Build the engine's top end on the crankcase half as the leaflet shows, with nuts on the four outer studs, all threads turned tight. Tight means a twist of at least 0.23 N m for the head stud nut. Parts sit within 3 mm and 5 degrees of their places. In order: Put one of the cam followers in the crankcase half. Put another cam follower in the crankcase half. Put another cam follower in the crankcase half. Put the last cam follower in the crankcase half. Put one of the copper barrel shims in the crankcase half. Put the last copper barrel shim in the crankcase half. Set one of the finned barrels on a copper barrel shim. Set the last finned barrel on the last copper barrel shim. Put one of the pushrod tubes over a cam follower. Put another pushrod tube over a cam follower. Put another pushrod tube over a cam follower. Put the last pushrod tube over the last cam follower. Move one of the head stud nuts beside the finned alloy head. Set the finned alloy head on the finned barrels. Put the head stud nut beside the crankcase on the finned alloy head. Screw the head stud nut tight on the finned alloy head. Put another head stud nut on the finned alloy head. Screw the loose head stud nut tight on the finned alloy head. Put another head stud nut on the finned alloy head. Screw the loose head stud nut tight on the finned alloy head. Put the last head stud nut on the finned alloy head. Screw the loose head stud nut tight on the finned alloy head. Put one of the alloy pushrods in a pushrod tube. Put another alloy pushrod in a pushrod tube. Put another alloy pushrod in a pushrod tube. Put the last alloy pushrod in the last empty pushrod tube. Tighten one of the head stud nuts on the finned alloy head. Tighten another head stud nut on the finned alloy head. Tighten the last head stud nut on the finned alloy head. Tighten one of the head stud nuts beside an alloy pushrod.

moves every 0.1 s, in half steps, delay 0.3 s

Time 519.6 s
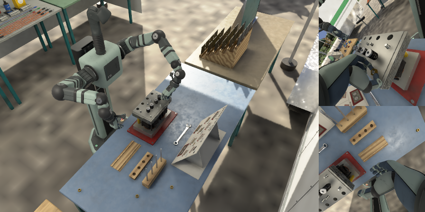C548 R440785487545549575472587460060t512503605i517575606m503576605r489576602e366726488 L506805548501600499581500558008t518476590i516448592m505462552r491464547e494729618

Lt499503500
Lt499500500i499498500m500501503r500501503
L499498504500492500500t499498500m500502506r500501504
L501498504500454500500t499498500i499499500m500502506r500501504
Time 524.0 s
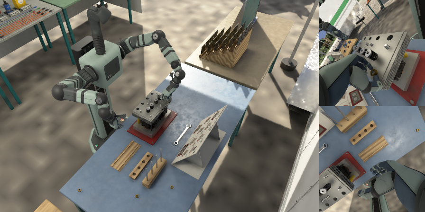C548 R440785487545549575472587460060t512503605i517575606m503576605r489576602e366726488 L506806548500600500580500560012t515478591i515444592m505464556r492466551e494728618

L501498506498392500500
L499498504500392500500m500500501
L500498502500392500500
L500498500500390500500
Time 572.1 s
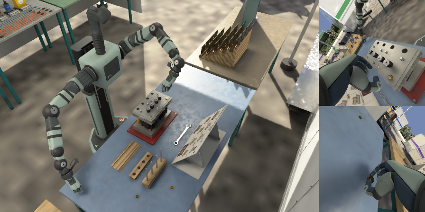C548 R376850412501600501567500426006t515525590i516551592m506537553r492535548e342760485 L505785548500600499572500569015t514480591i514442591m505463563r492466555e490719626

R552454553500464500500e524438500
R559462561502464500500e533442499
R562466565502464500500
R564468565500464500500
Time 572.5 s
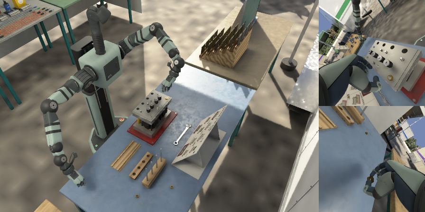C548 R384839420501600500583499444006t515525590i516551592m506538553r492536547e345748485 L505785548501600499572500569015t514480591i514442591m505463563r492466555e490719626

R564468563500464500500
R565466561500464500500
R565466561500464500500
R564466563500464500500
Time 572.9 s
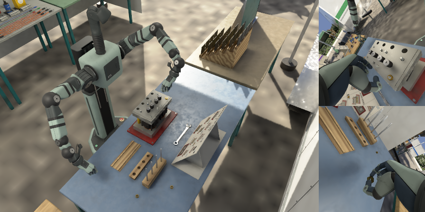C548 R398832433501600500595499468006t515525590i516551592m506538552r492536547e351737486 L505785548501600499572500569015t514480591i514442591m505463563r492466555e490719625

R564466563502464500500
R564468563502464500500
R564468563500464498500e532480505
R564466563500464498500e534482506
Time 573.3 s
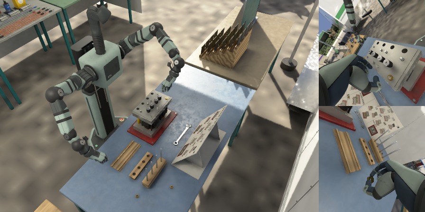C548 R413825447501600500600499496006t515525590i516551592m506538552r492536547e358729488 L505785548501600499572500569015t514480591i514442591m505463563r492466555e490719625

R564466563500464500500e541480507
R564468563500464500500
R564468563500464500500
R566466564500464500500
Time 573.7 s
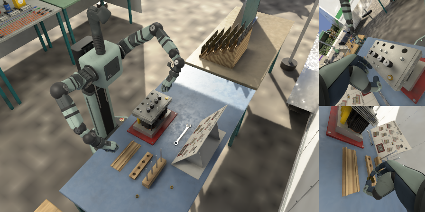C548 R427818460501600500597499524006t515525590i516551592m506538552r492536547e366723489 L505785548501600499572500569015t514480591i514442591m505463563r492466555e490719626

R564468563500464500500
R564468563500464500500
R564466563502464500500
R564468563502464500500
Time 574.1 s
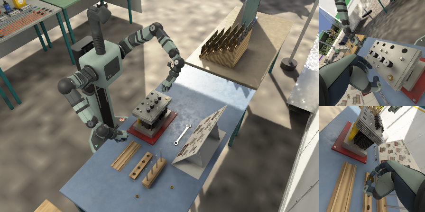C548 R441811474500600500587499550006t515525590i516551592m506538552r492536547e377719492 L505785548501600499572500569015t514480591i514442591m505463563r492466555e490719625

R564468563500464500500
R564468565500466498500
R564468565500466498500
R564468563500464500500
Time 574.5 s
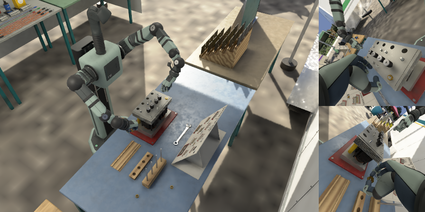C548 R456804487500600501570500572006t515525590i516551592m506538552r492536547e389717496 L505785548501600499572500569015t514480591i514442591m505463563r492466555e490719626

R564468563500464500500
R562472563500464500500
R552486555500466500500
R539504543500468498500
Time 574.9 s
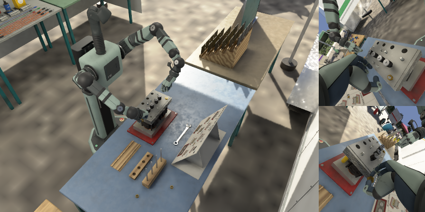C548 R470797501500600501547500588006t515525590i516551592m506538552r492536547e402718500 L505785549501600499572500569015t514480591i514442591m505463563r492466555e490719626

R522520526500474498500
R508528512500482500500
R500520502500490500500
hold
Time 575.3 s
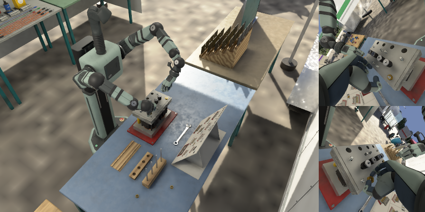C548 R480798510500600500525500597006t515525590i516551592m506538552r492536547e413723503 L506785549500600499572500569015t514480591i514442591m505463563r492466555e490719626

hold
R498498502
hold
R495506503
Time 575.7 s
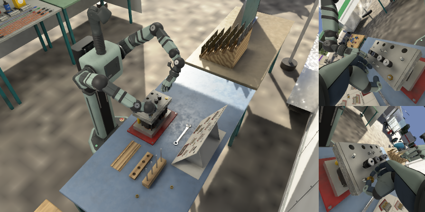C548 R480801510500600501521500598006t515525590i516551592m506538552r492536547e415725504 L505785549501600499572500569015t514480591i514442591m505463563r492466555e490719626

R491512503
R492512501
R496510501
R498510502
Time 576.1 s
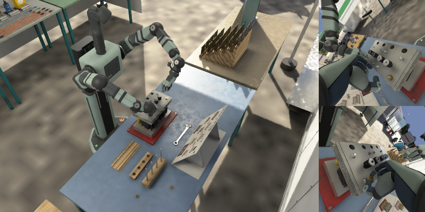C548 R479802510500600501521500598006t515525590i516551592m506538552r492536547e415725503 L506785549500600499572500569015t514480591i514442591m505463563r492466555e490719626

R498510502
hold
R500500502
hold
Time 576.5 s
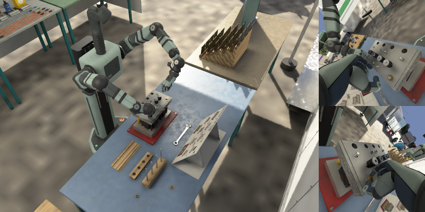C548 R479805510500600501521499598006t515525590i516551592m506538552r492536547e415726503 L505785549501600499572500569015t514480591i514442591m505463563r492466555e490719626

hold
R500498502500546500500
R501498504500594500500e448454493
R499498504498610500500
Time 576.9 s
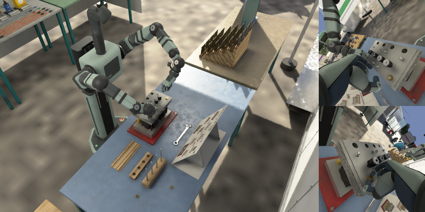C548 R479805510500600501521500598006t515525590i516551592m506538552r492536547e416726503 L505785549501600499572500569015t514480591i514442591m505463563r492466555e490719626

R499498504500608500500
R499500504500608500500
R499500504500610502500
R499500504500610502500
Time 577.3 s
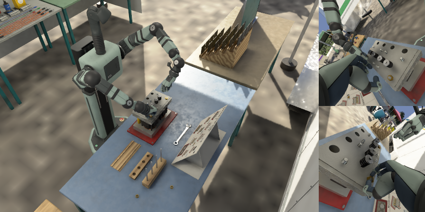C548 R479805511500600500583500556006t515525590i516551592m506538552r492536547e404715504 L505785548501600499572500569015t514480591i514442591m505463563r492466555e490719626

R499500504500608500500
R499500504500608500500
R499500504500602500500t502507497i501493497
R499500506498564500500t500502499i500497499
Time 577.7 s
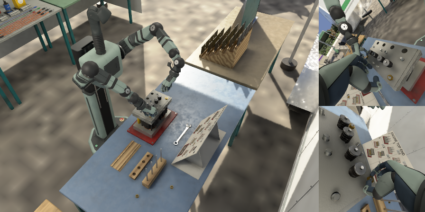C548 R479805510499600501597501476006t514525590i516551592m506538552r492536547e406707515 L505785549500600499572500569015t514480591i514442591m505463563r492466555e490719626

R499500506498524500500t500499500i500501500
hold
Rt500498500
Rt500498500i500501499
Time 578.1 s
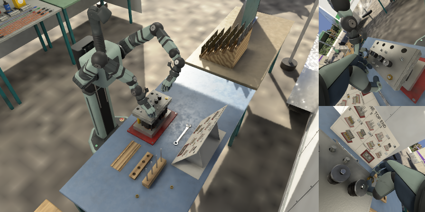C548 R480805510499600500574501432007t514525590i515551592m506538552r492536547e414705528 L506785549500600499572500569015t514480591i514442591m505463563r492466555e490719625

Rt500497500i500503499
Rt500498500
R498498502500492500500t500500501m500500501r500500501
R496498499502452500500t500501500i499502500m500499504r500499504
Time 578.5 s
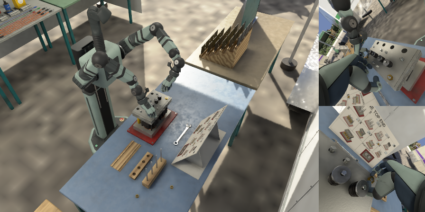C548 R479805510499600500573501432010t514523590i516553591m506538552r492536547e414705528 L506785549500600499572500569015t514480591i514442591m505463563r492466555e490719626

R494500497502412500500t500501500m500500505r500498505e446512412
R494500497500394500500m500500505r500498506
R496498497500390498500m500500505
R498498500500390498500m500499504r500500503
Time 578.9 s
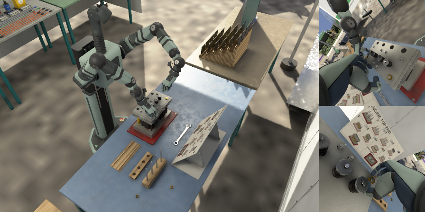C548 R479805511498600501592502462011t514523590i515556591m506537556r492535550e408706519 L506785549500600499572500569015t514480591i514442591m505463563r492466555e490719626

R500498502500390500500m500499504r500500502
R500498502500390500500
R500498502502390500500
R498498502502392500500
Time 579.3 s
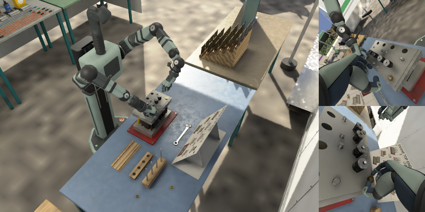C548 R479805511499600500590501543011t514523590i515556591m506537561r492534555e403713505 L505785548501600499572500569015t514480591i514442591m505463563r492466555e490719626

R498498502500400500500i500499500
R500500502500438500500i500496500
R499500504500478500500
Ri500496500
